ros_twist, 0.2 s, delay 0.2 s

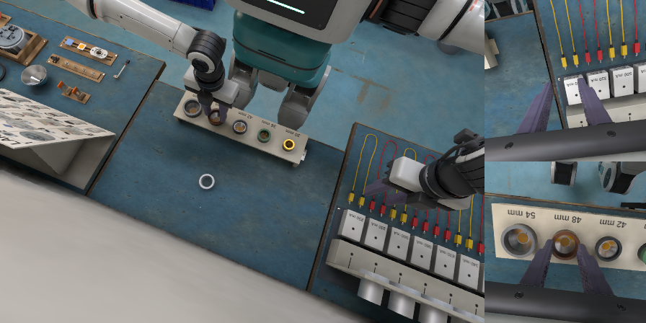R 315 -93 72, 0 0 -100, 0 100 0, 41. L 381 385 162, 0 0 -100, 1 100 0, 43. Base. Camera 600 97 720, -27 -8 -96, -41 91 4

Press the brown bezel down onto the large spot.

right_twist: {linear: {x: 0.000, y: 0.000, z: 0.000}, angular: {x: 0.00, y: 0.00, z: 0.00}}
right_gripper: {position: 0.061}
left_twist: {linear: {x: 0.000, y: 0.000, z: 0.000}, angular: {x: 0.00, y: 0.00, z: 0.00}}
left_gripper: {position: 0.043}
cmd_vel: {linear: {x: 0.000, y: 0.000}, angular: {z: 0.00}}
